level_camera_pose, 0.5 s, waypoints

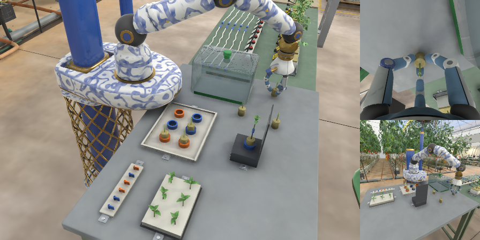R 421 678 1010, 0 100 -1, -16 1 99, 23, tips 0 -20 146, 17 10 147, -16 9 146. Base. Camera 719, 2 65 76, 100 -3 0
R605670502500600499484501599023t500500500i500500500m500500500 B500500500

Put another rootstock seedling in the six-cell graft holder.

R599660485500600500484500599007t500502499i496498498m503499499
